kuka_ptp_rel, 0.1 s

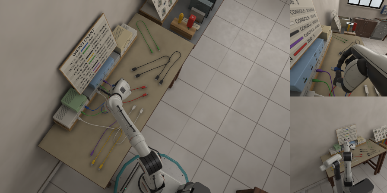R joints 28 7 105 -59 49 98, 587 -383 122, 44 -9 -89, -20 -98 1, 0, tips 24 51 154, 29 80 157, 9 64 89, -14 61 79, -31 59 72. Torso joints 375. Base. Camera 135 172 1973, 13 -31 -94, -85 -52 6

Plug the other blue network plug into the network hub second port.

PTP_REL {A1 -0.39, A2 1.35, A3 -1.32, A4 0.46, A5 -0.50, A6 -0.91}
